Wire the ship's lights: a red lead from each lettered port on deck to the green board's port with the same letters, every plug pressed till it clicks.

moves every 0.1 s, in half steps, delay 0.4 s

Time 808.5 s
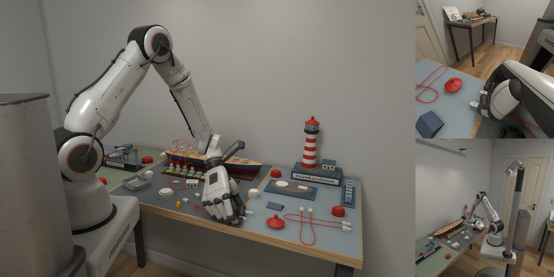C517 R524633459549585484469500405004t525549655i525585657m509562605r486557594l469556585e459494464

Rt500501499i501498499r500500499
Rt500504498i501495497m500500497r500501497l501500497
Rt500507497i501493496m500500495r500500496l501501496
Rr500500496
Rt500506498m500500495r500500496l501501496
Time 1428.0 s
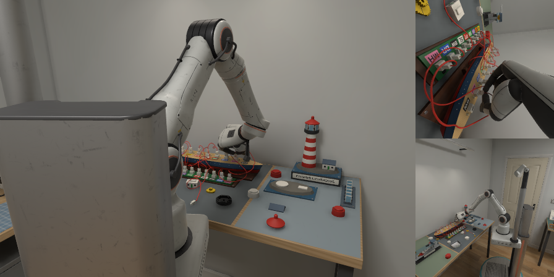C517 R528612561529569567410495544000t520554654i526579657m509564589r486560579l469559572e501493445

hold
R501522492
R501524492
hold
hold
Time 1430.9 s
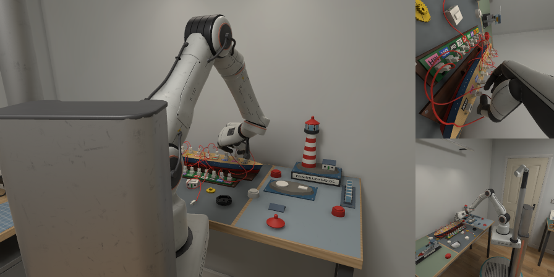C517 R527609558529569566410495544006t524547655i525587657m509562605r486557593l469555585e500490442

R466502527
R486508529
R502512528
R508512525
R508510519
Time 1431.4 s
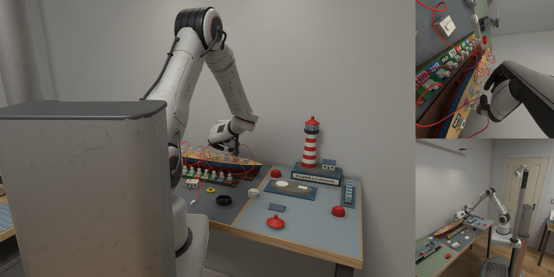C517 R517606559529570565411496545006t524547655i525587657m509562605r486557593l469555585e494486440

R505504510
hold
hold
hold
hold
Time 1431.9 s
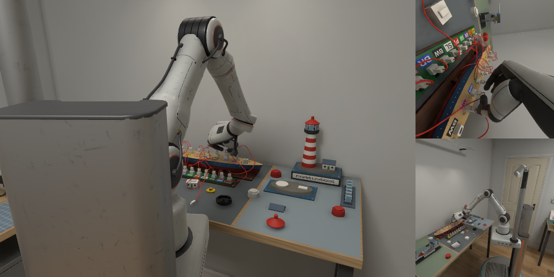C517 R518610566529570565411496544006t524547655i525587657m509562605r486557593l469555585e495491446

R502502498t500503500i500496500
R502504498t500504500i500495500
Rt500504500i501494500
Rt501504500i501494500
Ri501494500
R500500498t500504500i500494500
R500502498t500499499i500494499
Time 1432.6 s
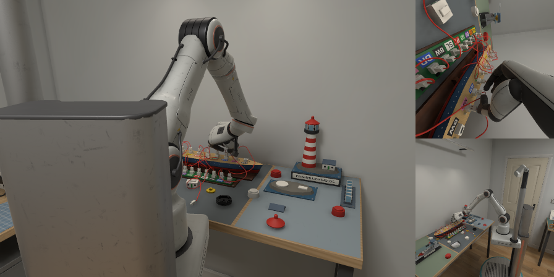C517 R518610566529570565411496544003t524550655i525584657m509562605r486557593l469555585e496491446

R500504498t500499499i500497499
R500506500t501507496i502492495m500500498r500500499l501500498
R500506498t502515494i503487492m500499495r500500496l501501496
R500508498t503521490i504482488r500500496
R500510496m500500495r500500496l501501496
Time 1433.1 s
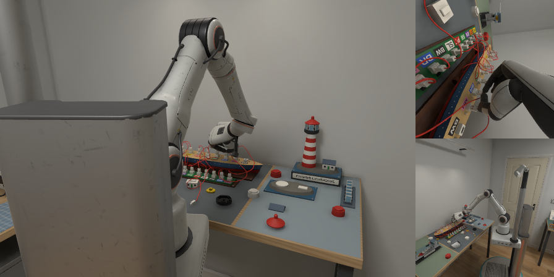C517 R518610566529570565411496544000t524552655i526577658m509562605r486557593l469555585e496492446

R502514496500500500500m500500495r500500496l501501496
Rm500500496r500501496
R502514496m500500496r500501496l500501497
Rm500500496r500501496l500501497
Rm500500496r500501496l500501497
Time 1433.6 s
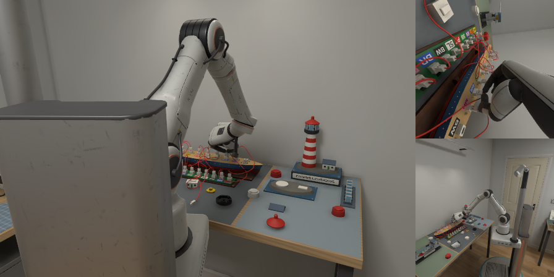C517 R518611566529570566411495545000t523552655i526577658m509561600r486557589l470556580e496492447

Rm500501496r500501497l500501497
hold
R500516496m500502498r499502498l500501498
R500520496
R500522494
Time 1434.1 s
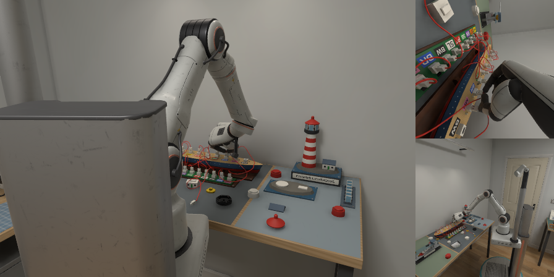C517 R518611566529569566411495545000t523553654i526577658m509562593r486558583l470558575e496492447

R500524494
hold
hold
hold
hold
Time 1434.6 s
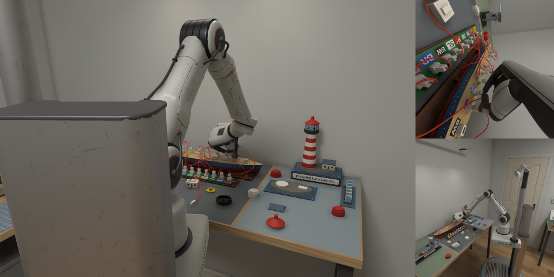C517 R518611566529569566411495545000t522553654i526578658m510564589r486560580l469560572e496492447

R502524494
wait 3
R500512496t505516492i504483489m500500501r500501500l501500501
R500502496t504508496i502493494m500498506r500498503l501499502
R500500496t503498500i500504498m499498513r500497509l501498506
Rt502494500i499508499m499499508r500497512l501497507
Rt502493501i499509500m500500504r500499509
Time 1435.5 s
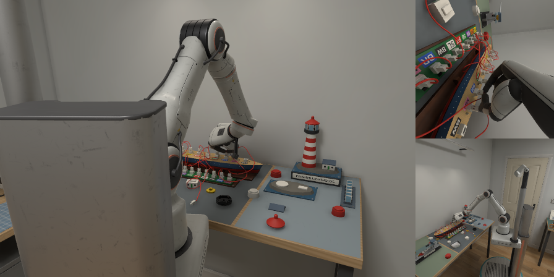C517 R518611566529569566411495545000t522553654i526578658m510564589r486560580l469560572e496492447

Rt501493501i499505501m500500503r500501505l500499502
R502496498t501495501i499503501m500500503r500500502l500500502
R502494498m500500503r500500501l500500502
R500492498m500500503l500500502
R500492498l500500502
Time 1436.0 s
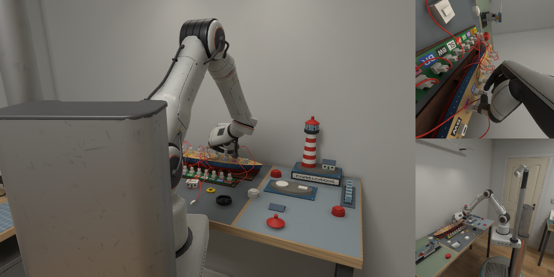C517 R518612566529570565411496545004t524548654i525586656m509562600r486557592l470556580e496492447

Rl501500502
Rt500502500i500499500
Rl501499501
Rt499502500
hold
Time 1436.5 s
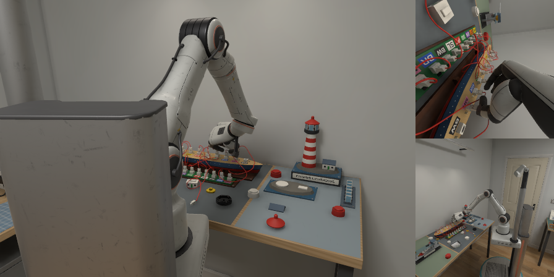C517 R518610566529570566411496545009t525544655i525588657m509561605r486557594l469556583e496491446

R500498496t500501500
R497492490
R493484483
R488476475
R487468467
R495458456
R502454450
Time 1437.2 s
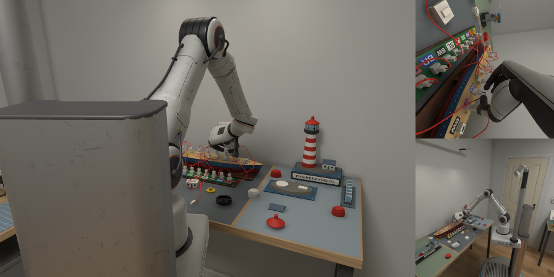C517 R518610565529570566411496545007t524547655i525587657m509561605r486557594l470555584e496491445

R508454447
R510458451
R508476471
hold
hold
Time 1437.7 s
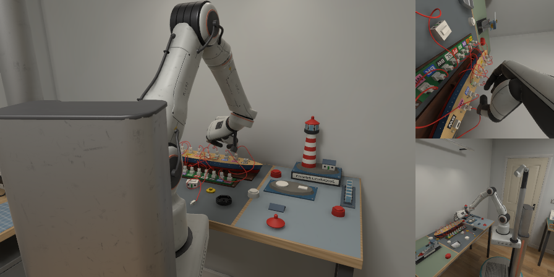C517 R516600555529569566411496545006t524547655i525587657m509561605r486557594l470555584e492483435

hold
R490498481496502504500
R481502461491502513500
R474510446484500523500
R471522434475500534500
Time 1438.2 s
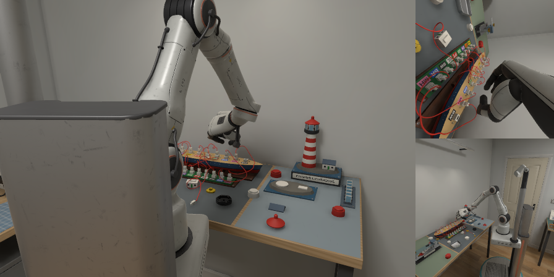C517 R518595549529570566411495544006t524547655i525587657m509561605r486557594l470555584e490479429

R466532422465502541500
R459540415455502546500
R459544417449502544500
R462546421445500540500
R462546423442498535500
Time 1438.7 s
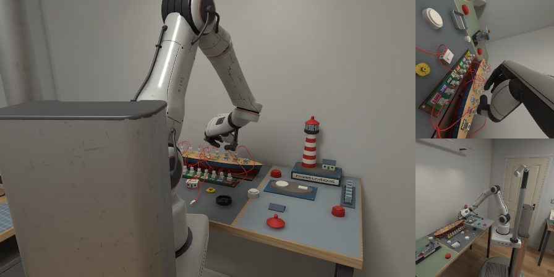C517 R512598538517581557413486546006t525547655i525587657m509561605r486557594l470555584e490477426

R462548427440496531500
R461550431438494525500
R461552433437494521500
R465548439445492514500
R470544448455492510500
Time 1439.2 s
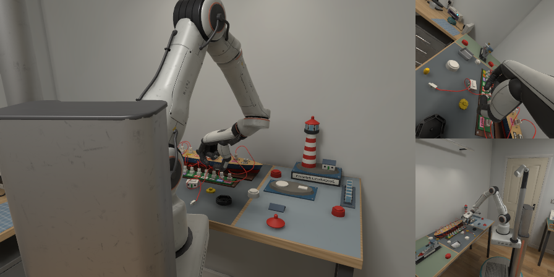C517 R498610514482597514421477557006t525547655i525587657m509561605r486557594l470555584e496482431

R477536460466494507500
R484530471478496504500
R493514485
R498502494498500500500
R500498498
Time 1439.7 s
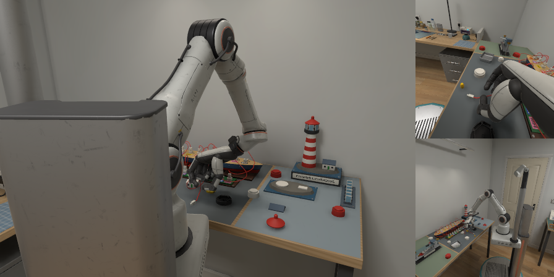C517 R488623494466586463420494560006t525547655i525587657m509561605r486557594l470555584e502494445

hold
hold
hold
R493510490
R487522483500498500500
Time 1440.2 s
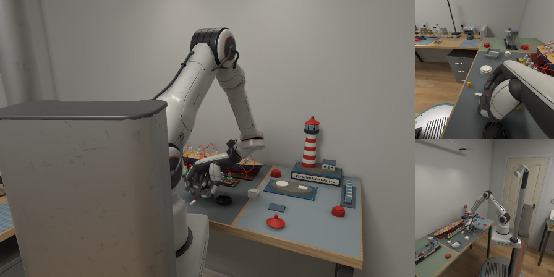C517 R485627490465581454419498559006t525547655i525587657m509561605r486557594l470555584e503497449

R486524481498498500500
R489518485
R493512490
R498508496
R500504498i500499500
Rt499500500i500499500
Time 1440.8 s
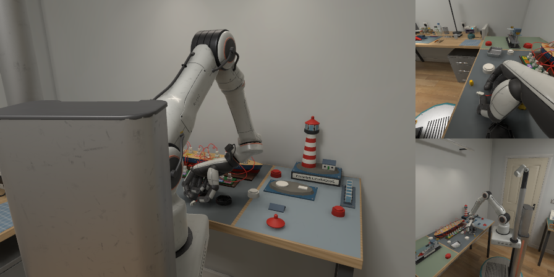C517 R483631487465581453419499558006t525547655i525587657m509561605r486557594l470555584e503498450

hold
Ri500499500
R500502498502500498500
R500498498509496491500i500498500
R500492496519494484500t498500501
R497492492523496484500t498500500i500499500
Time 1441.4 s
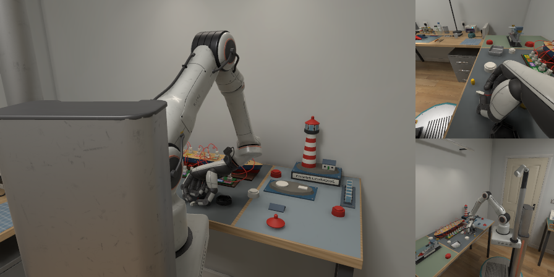C517 R483633486465581453419499558006t525547654i525587657m509561605r486557594l470555584e503499450

R497494490523498486500
R499496492515500491500t501500500i500501500
hold
hold
hold
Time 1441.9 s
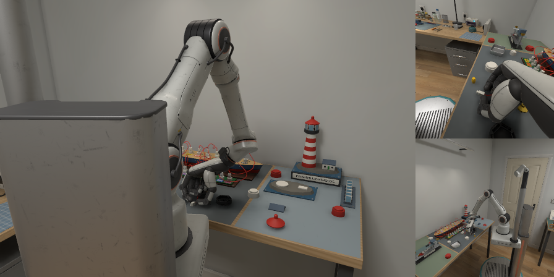C517 R483632486476590464417500556005t523547655i525586657m509561605r486557594l470555584e499492445

hold
R500492498512496493500
R500488498523494486500
R500488496525496484500
R500492494521498486500
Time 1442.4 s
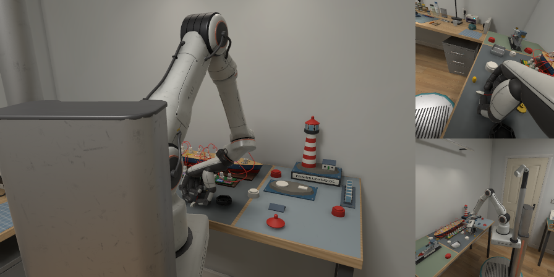C517 R483632485478592468417500556006t524547655i525586657m509561605r486557594l470555584e497489442

R500496496513500491500
hold
hold
R499502492496490502500
R497504486494484502500
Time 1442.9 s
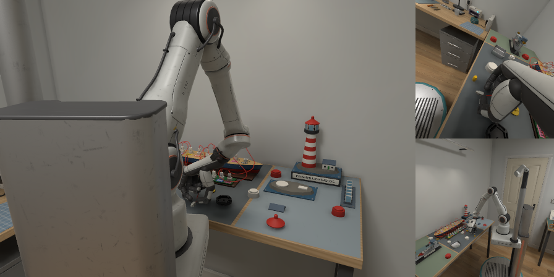C517 R484631486490598484416500553006t524547655i525586657m509561605r486557594l470555584e492482435

R499508490496490502500
R500508496
R500508500
R500508500
hold
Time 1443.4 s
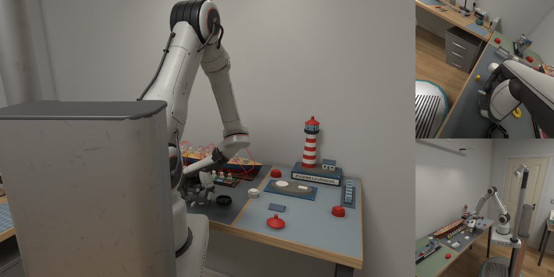C517 R483631484491598482412500547006t524547655i525587657m509561605r486557594l470555584e492483435

hold
R500502498
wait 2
Rt499504500i500495500
hold
Rt500504500i501495500
Rt500503500i500495500
hold
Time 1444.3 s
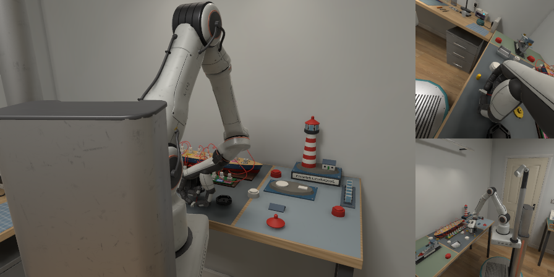C517 R484633484490598482412500547006t525547654i525586656m509561605r486557594l470555584e493484437

Rt500498500i499500500
Rt500500499i500499499m500501499r500500499l500500499
Rt501502499i501497498m500500496r500500496l500501497
Rt501504499i501495498m500500495l501501496
Rt501504499m500500495r500500496l501501496
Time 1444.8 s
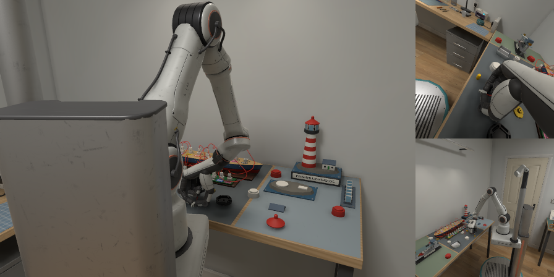C517 R484633484490598482412500547000t524552654i526580657m509561605r486557594l470555584e493484437

Rt501505499m500500495r500500496l501501496
R498500498t500504499m500500496r500500496
Rt500502500i500498500m500500496r500501496l500501497
Ri500498499m500500496r500501496l500501497
R500500498t500503499i500497499m500500496r500501496l500501497
